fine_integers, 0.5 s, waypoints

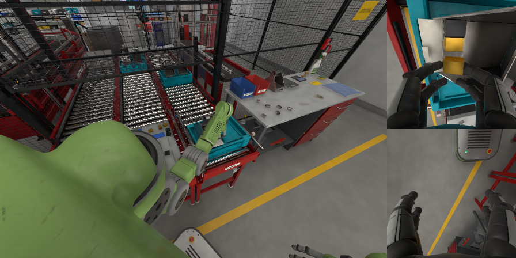R 354 -292 171, 0 0 -100, 0 100 0, 126, tips 18 -74 147, 18 74 147, -18 74 147, -18 -74 147. L 638 339 186, 17 12 -98, 42 89 19, 31, tips 18 23 146, 18 -24 147, -18 -16 145, -18 17 145. Base. Head 43 46. Camera 93 55 844, 51 48 -72, 68 -73 0
35430,-29215,17077,1,-31398,-10,12610,1842,-7383,14668,1842,7364,14674,-1842,7364,14674,-1842,-7364,14674,63802,33908,18579,6769,29142,2407,3116,1832,2322,14636,1842,-2394,14670,-1842,-1553,14471,-1842,1747,14451,0,0,0,7503,7990

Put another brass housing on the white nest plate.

35419,-29207,17082,0,-31408,7,12610,1842,-7381,14669,1842,7362,14675,-1842,7362,14675,-1842,-7362,14675,63694,34286,17535,6633,29131,2515,1654,1832,1960,14534,1842,-1719,14522,-1842,-1572,14500,-1842,1724,14442,-3,8,2,7501,7990
